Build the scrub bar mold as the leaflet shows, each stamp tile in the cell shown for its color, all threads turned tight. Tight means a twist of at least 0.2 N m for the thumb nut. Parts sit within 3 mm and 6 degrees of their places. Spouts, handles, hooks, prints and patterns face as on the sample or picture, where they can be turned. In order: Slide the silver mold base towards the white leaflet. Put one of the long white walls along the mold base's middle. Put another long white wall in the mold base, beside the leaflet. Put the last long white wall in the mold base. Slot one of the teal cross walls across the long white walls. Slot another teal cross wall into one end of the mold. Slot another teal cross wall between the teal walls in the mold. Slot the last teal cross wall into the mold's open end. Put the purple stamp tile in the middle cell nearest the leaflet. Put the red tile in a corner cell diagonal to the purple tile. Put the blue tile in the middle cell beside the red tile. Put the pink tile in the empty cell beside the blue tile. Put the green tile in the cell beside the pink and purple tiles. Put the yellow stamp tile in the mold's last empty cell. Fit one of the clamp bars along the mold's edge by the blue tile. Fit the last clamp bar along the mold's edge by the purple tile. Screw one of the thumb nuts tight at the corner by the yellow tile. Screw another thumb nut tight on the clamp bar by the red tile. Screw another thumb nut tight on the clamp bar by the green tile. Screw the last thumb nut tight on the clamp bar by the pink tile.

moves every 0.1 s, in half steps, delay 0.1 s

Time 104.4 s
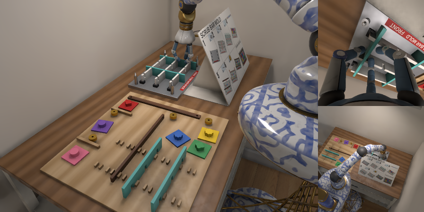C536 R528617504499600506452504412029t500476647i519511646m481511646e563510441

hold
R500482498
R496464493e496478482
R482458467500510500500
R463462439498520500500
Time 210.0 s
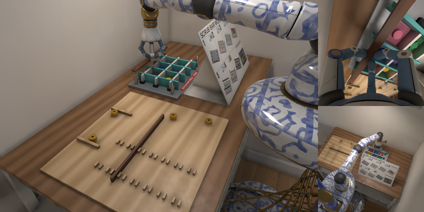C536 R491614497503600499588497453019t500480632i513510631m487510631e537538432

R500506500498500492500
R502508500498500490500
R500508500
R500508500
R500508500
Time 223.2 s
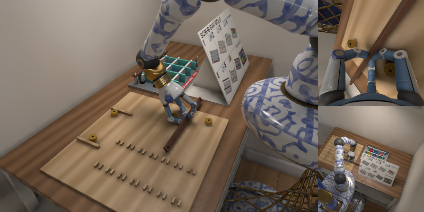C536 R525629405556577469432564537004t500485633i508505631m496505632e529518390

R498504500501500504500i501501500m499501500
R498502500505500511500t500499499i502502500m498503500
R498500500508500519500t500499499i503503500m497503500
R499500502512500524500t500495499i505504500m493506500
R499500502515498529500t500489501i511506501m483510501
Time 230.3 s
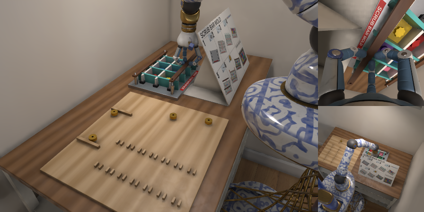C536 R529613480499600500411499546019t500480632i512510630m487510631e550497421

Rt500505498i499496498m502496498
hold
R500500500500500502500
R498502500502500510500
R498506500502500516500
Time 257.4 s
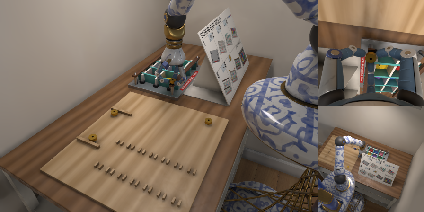C536 R512616446499600501428499570029t500478632i519511632m480511633e541496394

R500500500500394500500
R502500501500398500500t500503500i498499500m502499500
R500500502502418500500t500508500i494496500m507496500
R500500500500444500500t500501500i500499500m501499499
R500498500500492500500t500501499i497498499m503498498e497502497
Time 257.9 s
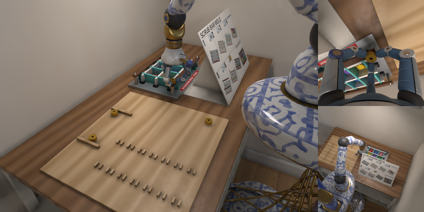C536 R512616446500600500401500487022t500481633i517510632m483510633e546492402

R500500500500538500500t500502497i495497496m505498496
R500500498500574500500t500502499i497498498m503499499
R500498500498596500500i497499498m503498498
R500500500498606500500t500502499
R500500500498608499500i496499497m503496497e480520466
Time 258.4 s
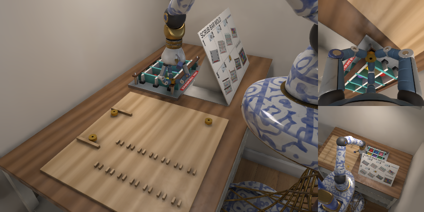C536 R512616446499600500409499542021t500481632i517509632m484510631e544494399

R500500498498606500500t500503498i496498498m504496497
R500500498500606500500i495498498
R502500500500606500500i496498498e480522468
R500500500498606500500m504496497
R500500498498606500500
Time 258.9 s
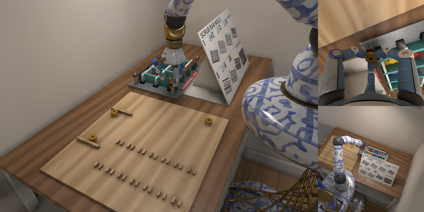C536 R512616446500600500490500599021t500482631i516509631m484510631e539499390

R500500498498606499500e483526471
R500500498500606498500m504495497
R500500498500606500500
R500498498498606500500e488524474
R500500498498606500500
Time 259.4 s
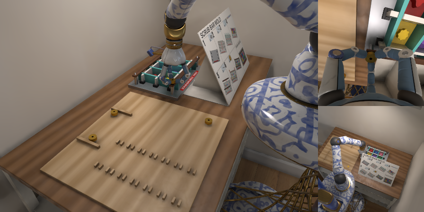C536 R512616446499600500580500560021t500482631i516509631m484510631e534506383

R500500498500606498500
R500500498498604499500t500502499i497498499m503496498e489526480
R500500498498584500500t500501500i499499500m501499500
R500498498500556500500t500499500i500501500m499500500
R500500500500510500500t500499500i501501500m498501500
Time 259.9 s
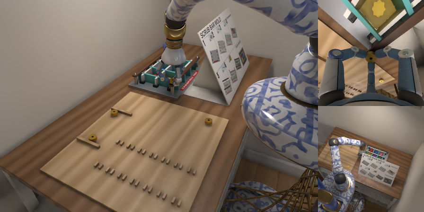C536 R513616446499600500597501475021t500481632i517509632m485510631e531512378

R500500500500462500500t500498499i501501499
R500500500502426500500e504488509
R500500500502404500500t500499500
R500500500502394500500
R500500502502394500500e511476520
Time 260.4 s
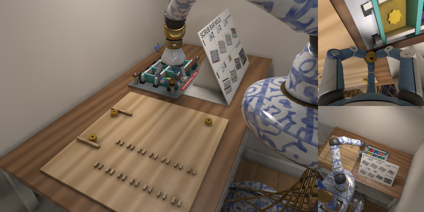C536 R512616446500600500595500530025t500479631i518511631m483511631e532510380

R500500500502394500500
R500500500500392502500
R500498500500394502500e514478523
R500498500502394500500t500499500
R500500500502394500500
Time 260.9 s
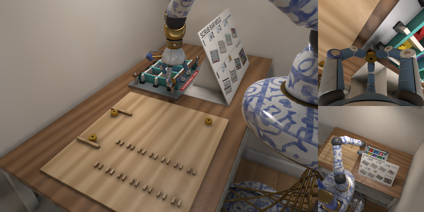C536 R512616446500600500523500597026t500479631i518510631m482511631e536503386

R502500501500394500500
R502498501500392500500m499500500
R500498500502394500500i500500501e516482525
R500500500502394500500
R500500500500394500500t500500501i501501501m499500501
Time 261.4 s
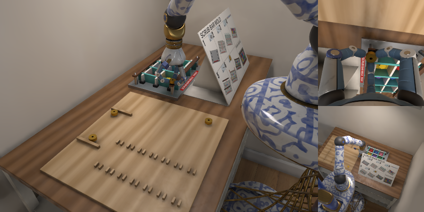C536 R512616446500600500428500570027t500478631i518510631m482511631e541497394

R500498500500394500500t500499501e517484529
R500498500500398500500t500502501i498499501m501499501
R500500500500418500500t500508501i493496501m507496501
R500500502500444500500t500501500i499500500m501500500
R500500500500490500500t500502499i497498498m504498498
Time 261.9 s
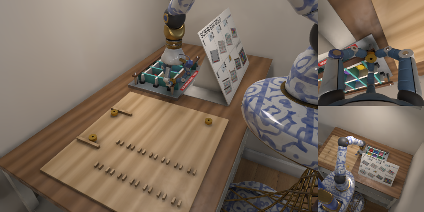C536 R512616446500600500401500487022t500481633i516510633m483509633e546493402

R498500500500538500500t500503496i495496495m505497495
R500500498500574500500t500504498i496497497m504498497e485510473
R500498498500598500500t500504498i495498497m504498497
R500498500498606500500m504497497
R500498500498606500500t500504498i494498497m505496497e480518468
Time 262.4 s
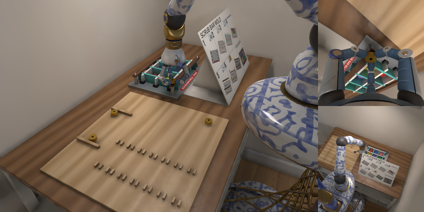C536 R512616446500600500409500542021t500482632i516508632m484510632e543494398

R500498500500608500500
R500498500500606500500
R500498500498606500500
R500500500498608500500e483524469
R500500500500608500500
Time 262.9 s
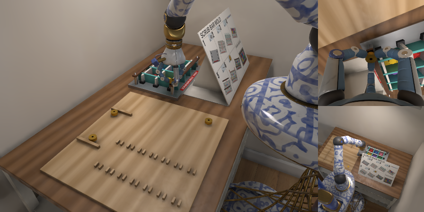C536 R512616446500600500490500599020t500482632i516508632m484509632e539499390

R502498500500606498500
R502498500498606499500e484526475
R500500500498606500500
R500500498500606500500
R501500498500606500500e488526476
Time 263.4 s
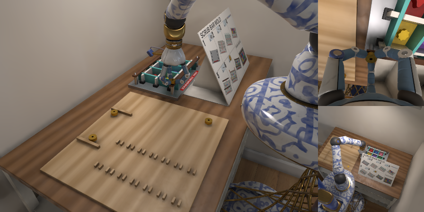C536 R512616446500600500580500560020t500482632i516508632m484510632e534507383

R501500498498606500500
R501498498498604499500t500502498i495499497m503496497
R501500498498584499500t500501499i498500499m501499499e490524484
R500500498500560500500t500499500i500501500m499500500
R500498498500532500500t500499500i501501500m499501500
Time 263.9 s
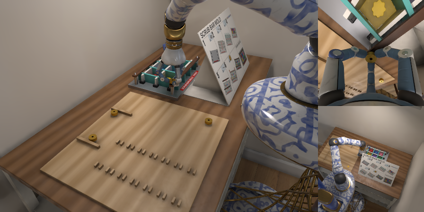C536 R512616446500600500597500474021t500482632i517509632m484510632e531513378

Rt500498500i501501500m498501500
Rt500498500i501501500m498501500
Rt500498500
R500500500500496500500i500501499
R500500500500478500500i500501499
R502500501502454500500
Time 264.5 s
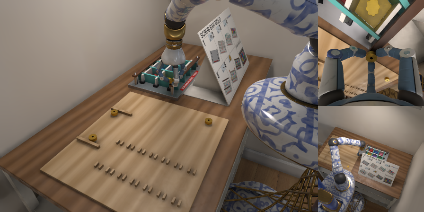C536 R512616446500600500594500467027t500479632i519510633m482511632e531514377

R502500501502424500500
R500500500500404500500e508480515
R500500500500396502500t500499500m499500500
R500500500502392501500i500501500
R500498500502392500500i500501501e512478518
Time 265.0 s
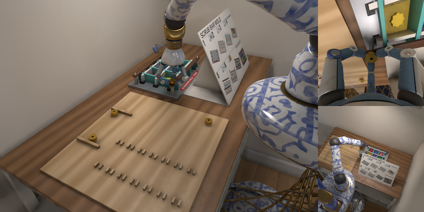C536 R512616446500600500592500539027t500478632i519510632m482511632e533509381

R500498500502394500500
R500500500500394500500
R500500502500394500500e514476523
R500498502502394501500
R500498500502392501500
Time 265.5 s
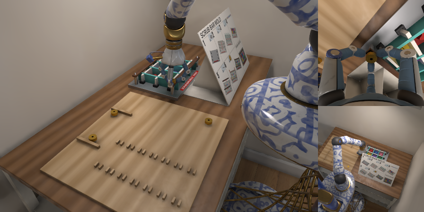C536 R512616446500600500513500599029t500478632i520511633m481511632e537502387

R500498500500392500500e515480527
R500500500500394500500
R500500500502394500500
R502498500502394500500
R500500500500394500500e517486529
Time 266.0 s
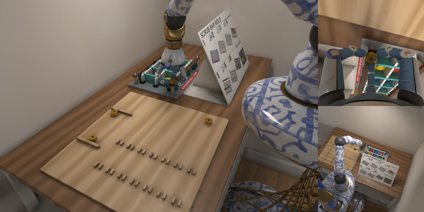C536 R512616446500600501422499562029t500478632i520511633m481511632e541496395

R500500502500398500500t500503501i498498500m502499501
R500498502500416500500t500508501i493496500m507496501
R500498500500444500500t500501500i499499499m501499500
R500500498500492500500t500502498i496498497m504497497
R500500500500538500500t500503496i494496495m506497494
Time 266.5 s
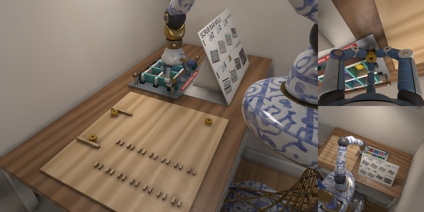C536 R512616446500600500401500483022t500482633i517510633m483509634e546493402

R500500500500574500500t500503498i496497498m505498497e483512473
R500500498500598500500t500503499
R500498498498606500500t500503499i495498498
R500500498498606500500t500504498m505497497
R500500498498606499500t500505498i494497497m506497497e480522466
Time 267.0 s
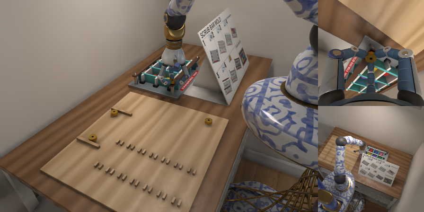C536 R512616446500600500414500552021t500481632i516509632m484509632e542495396

R500500498498606499500
R500500500500606500500
R500500500500606500500e483522469
R498500500500606500500
R498500500500606500500
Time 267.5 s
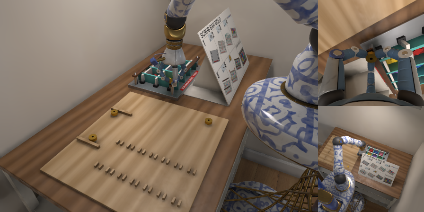C536 R513616446500600500500500600020t500482632i516509632m485509632e537501388

R500500500498606500500e486526475
R500500500498608499500
R500500500498608499500
R500500500498606500500e487526478
R500500500500606500500
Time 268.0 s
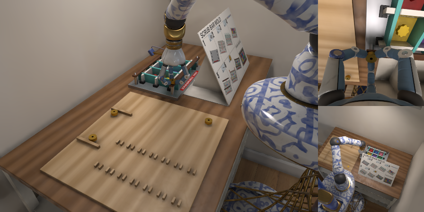C536 R512616446500600500586500551020t500482632i516509632m485509632e533508381

R500500500500602498500t500503498i495497498m504497498
R500500500498584499500t500501499i498499499m501499499
R500500500498556500500t500499500i500501500m499500500e494516491
R500500500500510500500t500499500i501501500m499501500
R500500500502464500500t500498500i502501500m498501500
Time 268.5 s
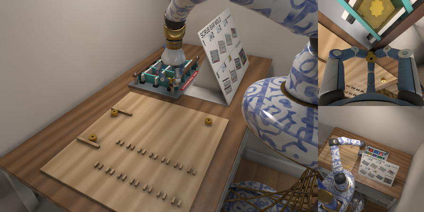C536 R512616446500600500596500471021t500481633i517509632m484510632e531514377

R500500500502426500500t500497500i502501500m498501500
R502500500500402500500m498501500e510478516
R500500500500394502500
R500500502502394501500
R500498502502394500500e511478520
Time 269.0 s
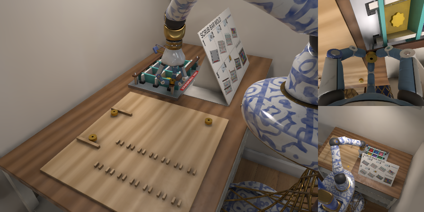C536 R512617446500600500592500540027t500478633i519511632m482511632e533509380

R500498500500392500500
R500500500500394500500
R500500500502394501500m499500500e513478522
R500498500502394501500
R502498500502394500500
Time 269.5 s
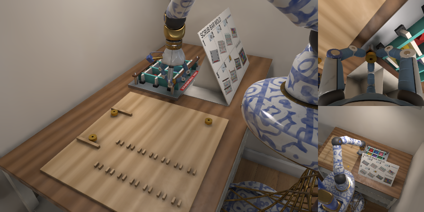C536 R512617446500600500513500599028t500478633i519511632m481511632e536503387

R500500500500394500500
R500500500500394500500e515482527
R500500500502394500500
R500498500502394500500
R500498502500394500500
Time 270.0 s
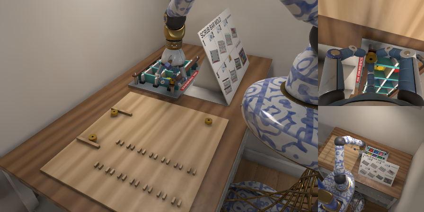C536 R512617446500600500422500562028t500478633i519511632m480511632e541497394

R500500502500398500500t500503500i498499500m502499500
R500500500500416500500t500509500i493496500m507496500e511490520
R500498500500440500500t500501499i499500499m501500499
R500500500500468500500t500502499i496498498m504498498
Rt500503496i495496495m505497496
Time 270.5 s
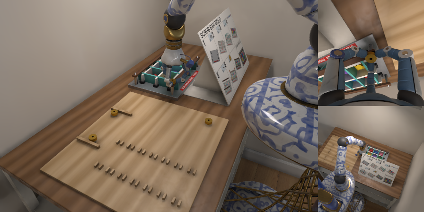C536 R512616446500600500402500482022t500482633i517510633m483509633e545493402

Ri494495496
Rt500505497i493495496m506497497
R500498500500504500500t500505498i494496497
R500498500500520500500t500508496i490494494m509495495
R502498501500542500500t500510495i488492492m511494493
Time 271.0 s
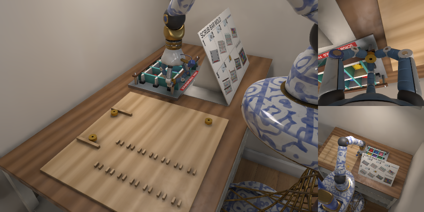C536 R512617446500600500402500481020t500482632i516509632m485509631e545493402

R502498501500568500500
R502496500500588500500t500509494i486492490m511492492
R500496500500594500500t500510493i484491488m513490490e482516467
R500496500498592500500t500512492i483491487m514489489
R500496500498576500500i482490486m515489488
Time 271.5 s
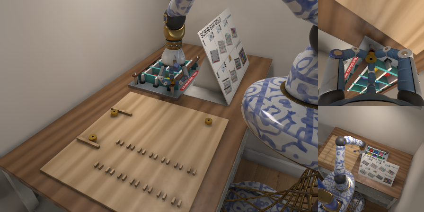C536 R512617446500600500415500552019t500483632i516508632m486509631e542496396

R502496500500560500500
R502496500500552500500t500513491
R502496500500550500500e492510481
R502496500500550500500
R502496500500550500500
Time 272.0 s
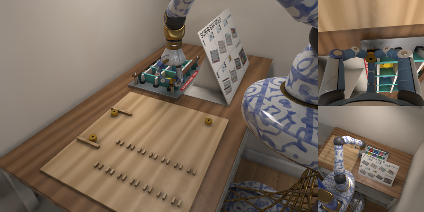C536 R512617446500600500457500590018t500483632i516508632m486509631e539499391

R502496500498552500500
R502496500500552500500
R502496500500550500500e492512481
R502496500500550500500
R500496500500550500500
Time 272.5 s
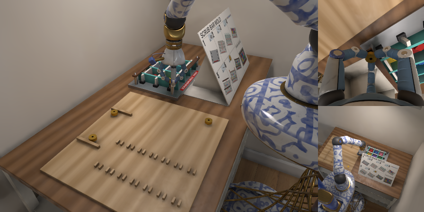C536 R512617446500600500505500600018t500483632i516508632m486509631e537502387

R500496500500552500500m514488488
R500496500500552500500
R500496500500550500500
R500496500500552500500e492512485
R500496500500552500500m512487489
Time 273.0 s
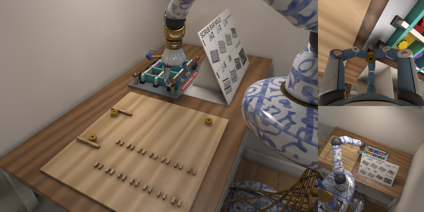C536 R513617446500600500552500586018t500483632i516508632m487510631e535505384

R500496500500552500500
R500496500498552500500
R500496500500552500500i481493486m511485489e495514487
R500496500500548500500
R500496500500538500500
